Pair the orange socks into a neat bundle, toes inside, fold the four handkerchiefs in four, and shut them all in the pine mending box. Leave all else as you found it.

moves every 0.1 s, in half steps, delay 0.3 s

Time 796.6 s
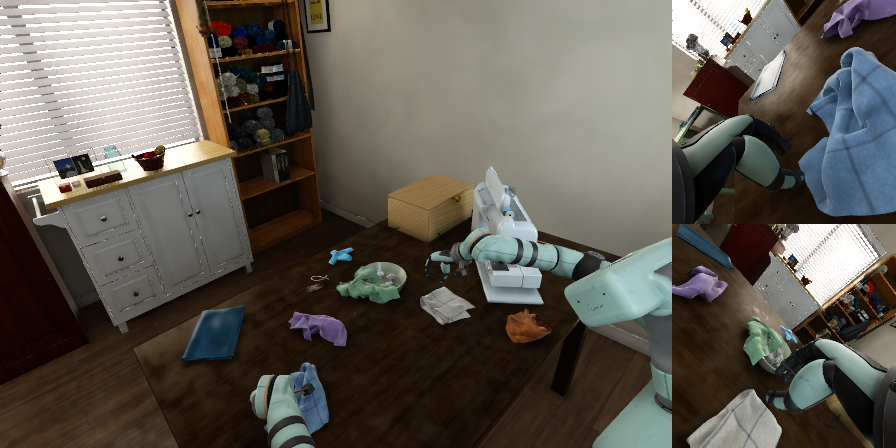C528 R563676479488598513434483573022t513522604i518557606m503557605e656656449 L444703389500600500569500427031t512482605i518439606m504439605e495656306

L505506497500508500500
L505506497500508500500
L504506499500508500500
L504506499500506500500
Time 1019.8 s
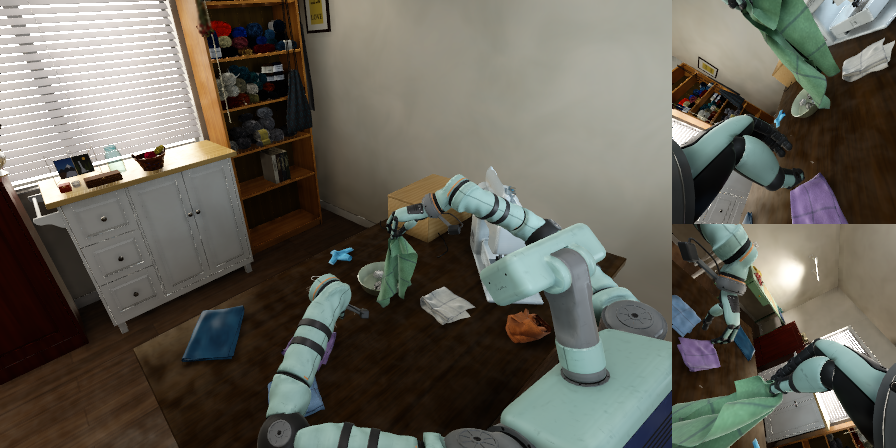C528 R530629465464589529407464497000t512534606i518543606m502542607e629636463 L493668441495598521483520403026t513480604i518441605m503441605e469651342

R502496498496500499500 L508472500494492480500t500495499i500503500m500502500
R502496498496500497500 L510470500494492478500t500501500i500500501m500501500
R502496498496500497500 L510472502496492479500t500498500i500501500
R502498500494500497500 L509472504496492477500t500503501i500499500
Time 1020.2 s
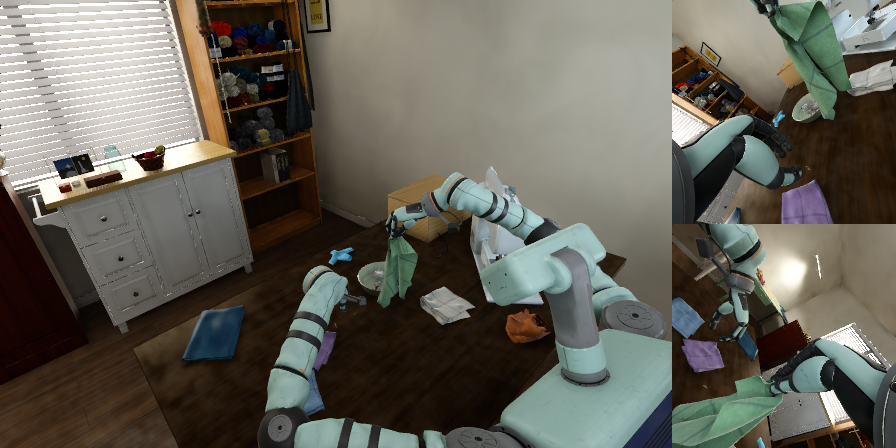C528 R530629465466590526406465498000t512534606i518543606m502542607e629635463 L494663441508598517491518402022t513477604i518443605m503443605e469649343

R502498500494500497500 L511472504494492476500
R502496498496500497500 L511472504492492476500
R502496498496500497500 L513470505494490476500
R502496498496500497500 L513472505494490476500
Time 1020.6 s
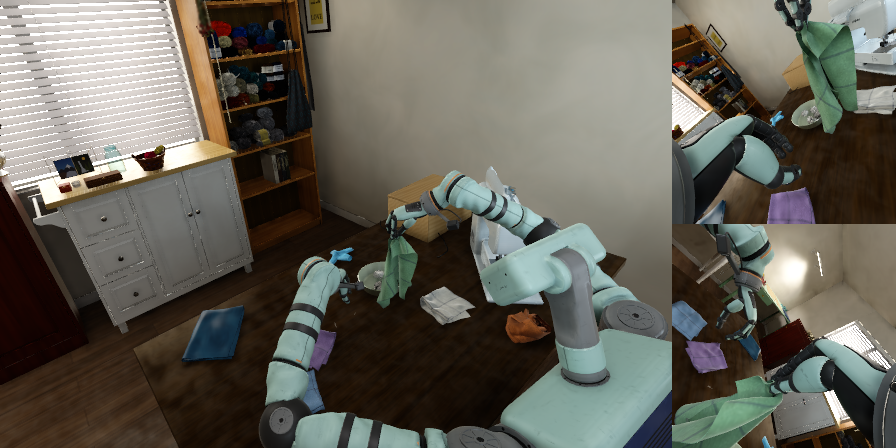C528 R530629465468592523405467499000t512534606i518543606m502542607e628635463 L496657441524596514500515401019t513476604i518444605m503444605e470646345

R500496498494500497500 L513472507495492475500
R500496498494500497500 L513472507495490475500
R502496498496500497500 L513474509497490475500
R504496499494500497500 L515474509499490475500
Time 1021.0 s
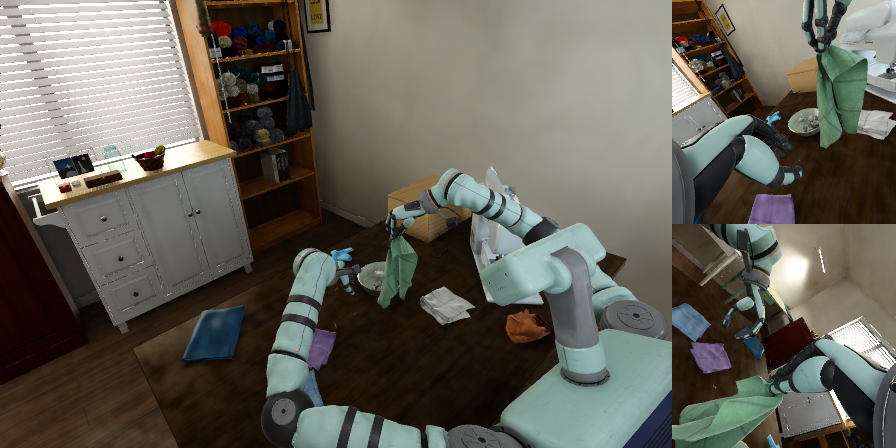C528 R530629465470593520405470500000t512534606i518543606m502542607e627634462 L499651442540591511509508401021t513478605i518444605m503444605e471644348

R502496500494500497500 L517474507501488476500
R502496500494500497500 L518474510500488478500
R502496498494500497500 L520476510498490477500
R502498498496500497500 L522478512498490477500
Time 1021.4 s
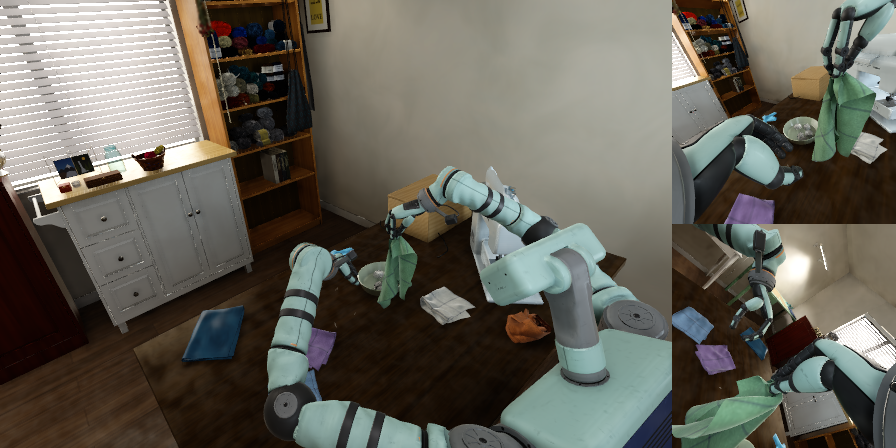C528 R530629465472595516404472501000t512534606i518543606m502542607e626633462 L502646445557582512517503402022t513478605i518444605m503444605e472643350

R502498498496500497500 L522478512500490478500
R502496498496500497500 L522478512500490478500
R500496498496500497500 L522478512500490480500
R500496498494502497500 L522480512500490480500
